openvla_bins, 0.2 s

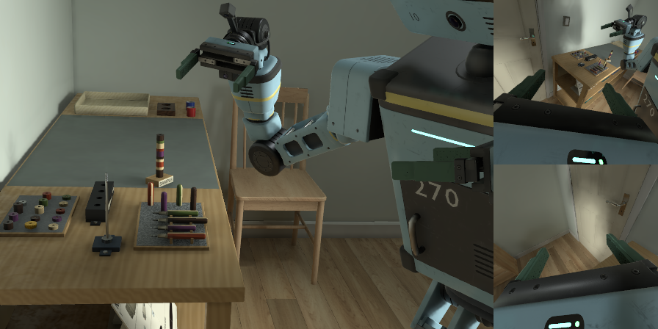R -73 -166 1137, -38 58 -72, -92 -25 29, 110. L 213 -2 706, -77 0 64, 63 -15 76, 110. Base. Camera 587, 6 -95 -30

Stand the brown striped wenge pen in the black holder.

117 141 139 137 141 118 162 128 128 128 128 128 128 255 128 128 128
